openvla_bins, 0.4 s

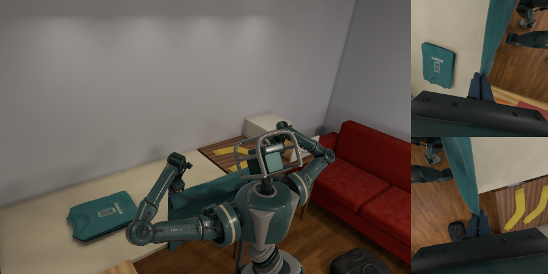R 362 118 1579, -18 77 61, -54 -59 60, 4. L -153 257 1259, -18 77 62, 54 60 -59, 4. Base. Camera 1944, 5 -89 -46

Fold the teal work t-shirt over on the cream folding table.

126 167 149 117 132 122 4 126 168 149 116 131 122 0 128 128 128
